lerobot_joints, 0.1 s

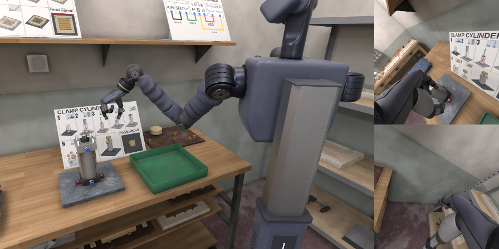R joints 84 33 -70 116 -125 102 -104, 522 -95 368, 0 0 -100, 100 -7 0, 96, tips 15 -12 123, 21 106 124, 4 106 125, -13 107 122, -28 104 102. L joints 42 18 68 117 -47 -100 -5, 229 661 289, 1 0 -100, 17 -99 0, 21, tips 15 -21 124, 15 -72 126, 6 -43 74, -10 -40 66, -21 -39 60. Torso joints 808. Camera -750 363 647, 93 -3 -37, -2 -100 4
{"right_j1.pos": 84.5, "right_j2.pos": 33.5, "right_j3.pos": -69.5, "right_j4.pos": 115.8, "right_j5.pos": -124.5, "right_j6.pos": 101.6, "right_j7.pos": -104.1, "right_grip.pos": 100, "right_thumb_x.pos": 14.9, "right_thumb_y.pos": -12.0, "right_thumb_z.pos": 123.1, "right_index_x.pos": 21.1, "right_index_y.pos": 105.6, "right_index_z.pos": 124.2, "right_middle_x.pos": 3.9, "right_middle_y.pos": 106.3, "right_middle_z.pos": 125.3, "right_ring_x.pos": -12.5, "right_ring_y.pos": 106.7, "right_ring_z.pos": 121.6, "right_little_x.pos": -28.2, "right_little_y.pos": 104.4, "right_little_z.pos": 102.2, "left_j1.pos": 42.2, "left_j2.pos": 17.5, "left_j3.pos": 67.8, "left_j4.pos": 117.4, "left_j5.pos": -46.7, "left_j6.pos": -100.5, "left_j7.pos": -5.3, "left_grip.pos": 22, "left_thumb_x.pos": 14.9, "left_thumb_y.pos": -21.3, "left_thumb_z.pos": 124.5, "left_index_x.pos": 15.3, "left_index_y.pos": -72.3, "left_index_z.pos": 125.6, "left_middle_x.pos": 6.2, "left_middle_y.pos": -43.2, "left_middle_z.pos": 74.2, "left_ring_x.pos": -10.3, "left_ring_y.pos": -40.5, "left_ring_z.pos": 66.1, "left_little_x.pos": -21.2, "left_little_y.pos": -38.9, "left_little_z.pos": 59.8, "t1.pos": 808.4}

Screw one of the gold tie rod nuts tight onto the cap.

{"right_j1.pos": 84.4, "right_j2.pos": 33.5, "right_j3.pos": -69.5, "right_j4.pos": 115.7, "right_j5.pos": -124.5, "right_j6.pos": 101.5, "right_j7.pos": -104.2, "right_grip.pos": 100, "right_thumb_x.pos": 14.9, "right_thumb_y.pos": -12.0, "right_thumb_z.pos": 123.1, "right_index_x.pos": 21.1, "right_index_y.pos": 105.6, "right_index_z.pos": 124.3, "right_middle_x.pos": 3.9, "right_middle_y.pos": 106.3, "right_middle_z.pos": 125.3, "right_ring_x.pos": -12.6, "right_ring_y.pos": 106.7, "right_ring_z.pos": 121.6, "right_little_x.pos": -28.2, "right_little_y.pos": 104.3, "right_little_z.pos": 102.2, "left_j1.pos": 41.2, "left_j2.pos": 10.5, "left_j3.pos": 64.7, "left_j4.pos": 121.3, "left_j5.pos": -44.7, "left_j6.pos": -100.9, "left_j7.pos": -7.4, "left_grip.pos": 18, "left_thumb_x.pos": 14.9, "left_thumb_y.pos": -23.3, "left_thumb_z.pos": 124.5, "left_index_x.pos": 15.3, "left_index_y.pos": -68.3, "left_index_z.pos": 125.6, "left_middle_x.pos": 6.6, "left_middle_y.pos": -43.0, "left_middle_z.pos": 74.7, "left_ring_x.pos": -10.3, "left_ring_y.pos": -40.6, "left_ring_z.pos": 65.8, "left_little_x.pos": -21.6, "left_little_y.pos": -38.8, "left_little_z.pos": 59.7, "t1.pos": 808.4}
